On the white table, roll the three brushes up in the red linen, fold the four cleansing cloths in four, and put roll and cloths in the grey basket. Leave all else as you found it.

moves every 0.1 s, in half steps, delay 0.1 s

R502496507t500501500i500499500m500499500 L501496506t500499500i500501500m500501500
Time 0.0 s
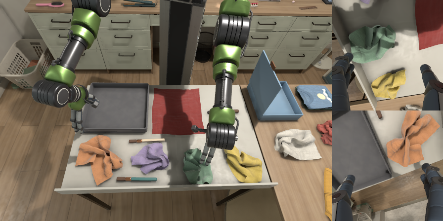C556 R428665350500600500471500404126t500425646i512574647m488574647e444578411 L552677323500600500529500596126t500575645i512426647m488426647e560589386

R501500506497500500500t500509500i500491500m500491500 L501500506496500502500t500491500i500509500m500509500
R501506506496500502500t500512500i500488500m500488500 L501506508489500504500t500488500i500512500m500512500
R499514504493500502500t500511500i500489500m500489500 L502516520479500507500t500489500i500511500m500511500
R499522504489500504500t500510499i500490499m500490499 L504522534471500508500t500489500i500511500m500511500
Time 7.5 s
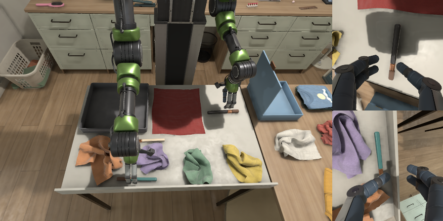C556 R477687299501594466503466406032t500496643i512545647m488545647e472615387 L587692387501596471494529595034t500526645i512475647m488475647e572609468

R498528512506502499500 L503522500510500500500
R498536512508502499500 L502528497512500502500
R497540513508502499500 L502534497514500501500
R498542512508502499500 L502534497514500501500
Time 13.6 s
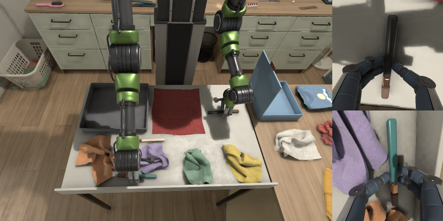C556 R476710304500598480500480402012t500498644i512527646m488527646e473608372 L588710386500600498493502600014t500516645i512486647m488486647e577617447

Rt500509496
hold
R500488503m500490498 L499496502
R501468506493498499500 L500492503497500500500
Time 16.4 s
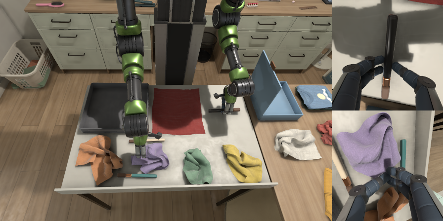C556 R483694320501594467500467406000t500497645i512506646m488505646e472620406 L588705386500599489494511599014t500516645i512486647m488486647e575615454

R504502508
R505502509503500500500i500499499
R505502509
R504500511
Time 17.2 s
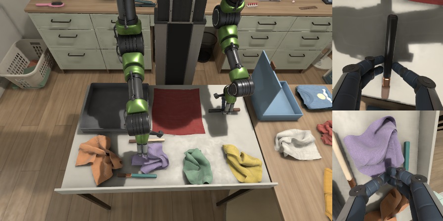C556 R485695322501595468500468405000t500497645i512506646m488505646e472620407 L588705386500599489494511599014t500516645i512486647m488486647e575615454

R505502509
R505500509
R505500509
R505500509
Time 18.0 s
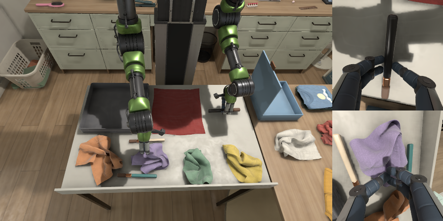C556 R487695325501595468500468405000t500497645i512506646m488505646e472620409 L588705386500599489494511599014t500516645i512486647m488486647e575615454

R505502509
R505502509502500501500
R504500511
R504500511
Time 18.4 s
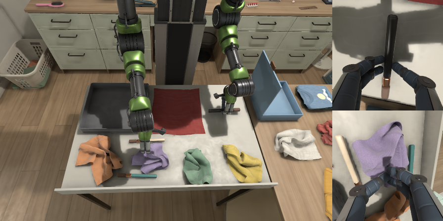C556 R488696326501595468500468405000t500497645i512506646m488505646e472620410 L588705386500599489494511599014t500516645i512486647m488486647e575615454

R505502509
R505502509
R505502509
R505500509
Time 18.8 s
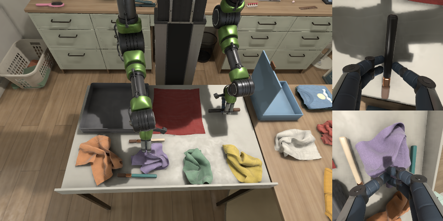C556 R488696327500595469500469405000t500497645i512506646m488505646e472621411 L588705386500599489494511599014t500516645i512486647m488486647e575615454

R505500509
R504500508
R504502508501500498500
R505502509
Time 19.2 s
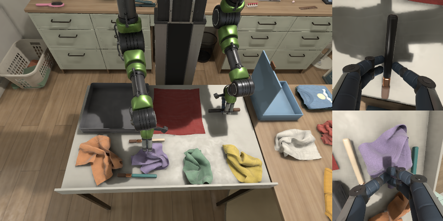C556 R489697328500595469500469405000t500497645i512506646m488505646e472621412 L588705386500599489494511599014t500516645i512486647m488486647e575615454

R505502509 Lt500490497
R505500509
R505500509
R505500509
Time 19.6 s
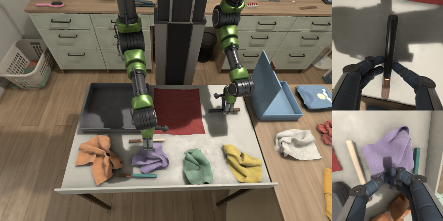C556 R490697329501595469500469405000t500497645i512506646m488505646e472621413 L588705386500599489494511599014t500517645i512486647m488486647e575615454

R505502509
R505502509
R505502509
R505500509
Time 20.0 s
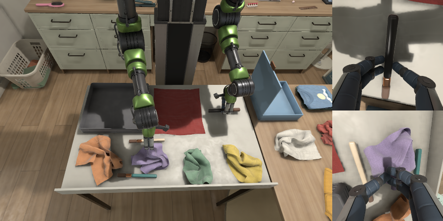C556 R491697331501595469500469405000t500497645i512506646m488505646e472621414 L588705386500599489494511599014t500517645i512486646m488486647e575615454

R504500508502500501500
R504500508
R504500508
R505500509
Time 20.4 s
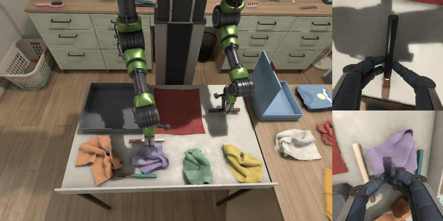C556 R492698332501595470500470405000t500497645i512506646m488505646e472621414 L588705386500599489494511599014t500517645i512486646m488486647e575615454

R505502509
R505502509
R505502509
R505500509
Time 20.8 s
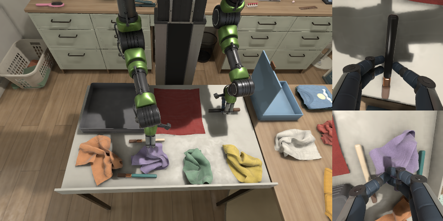C556 R493698333500595470500470405000t500497645i512506646m488505646e472621415 L588705386500599489494511599014t500517645i512486646m488486647e575615454

R505500509
R504500508
R504502508
R505502509501498498500
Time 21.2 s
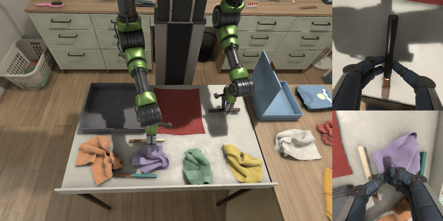C556 R494698334500595470500470405000t500497645i512506646m488505646e471621416 L588705386500599489494511599014t500517645i512486646m488486647e575615454

R504502511
R504502511
R505500509
R505500509
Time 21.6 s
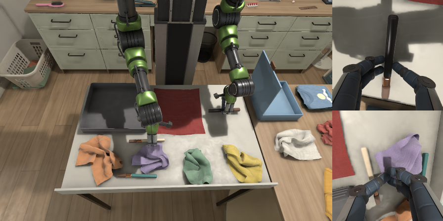C556 R494699336501596471501471404000t500497645i512506646m488505646e471621416 L588705386500599489494511599014t500517645i512486646m488486647e575615454

R505500509 Lt500488496i500510496
R504502508
R504502508502500501500
R504500508
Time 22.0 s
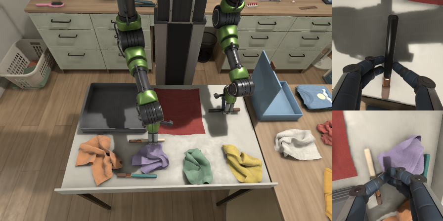C556 R495699337501596471501471404000t500497645i512506646m488505646e471621417 L588705386500599489494511599014t500517645i512486646m488486647e575615454

R505500509
R505500509
R505502509
R505502509
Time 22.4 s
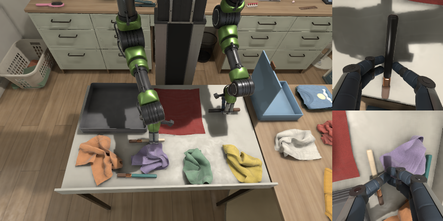C556 R496699338501596471501471404000t500497645i512506646m488505646e471621418 L588705386500599489494511599014t500517645i512486646m488486647e575615454

hold
hold
hold
hold
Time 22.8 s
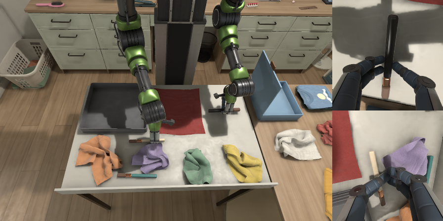C556 R497699339501596471501471404000t500497645i512506646m488505646e471621418 L588705386500599489494511599014t500517645i512486646m488486647e575615454

R500500503
R503500505
R504500508
R505500509
R505500509
R505500509
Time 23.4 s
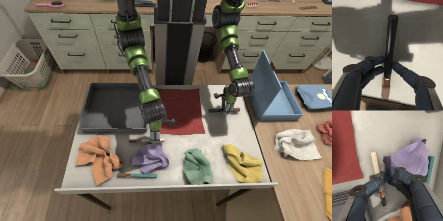C556 R497700340501596471501471404000t500497645i512506646m488505646e471621418 L588705386500599489494511599014t500517645i512486646m488486647e575615454

R504502508
R504502508
R504502508501500498500
R505500509
